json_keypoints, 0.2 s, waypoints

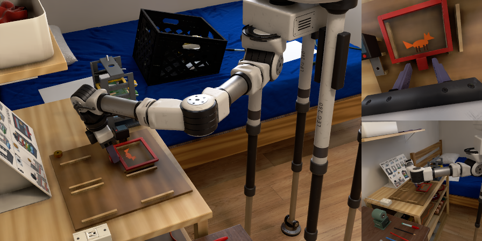R 703 -190 41, -24 4 -97, 18 98 0, 48. Base. Camera 1178 929 878, -47 -71 -52, -81 58 -5
{"arm": {"points": [730.8, -194.7, 158.0, 696.5, -223.6, 41.5, 708.7, -156.4, 41.3]}, "base": [0.0, 0.0, 0.000]}

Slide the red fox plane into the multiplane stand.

{"arm": {"points": [729.6, -194.7, 148.3, 695.4, -223.8, 31.9, 707.6, -156.6, 31.6]}, "base": [-0.1, 0.1, 0.000]}
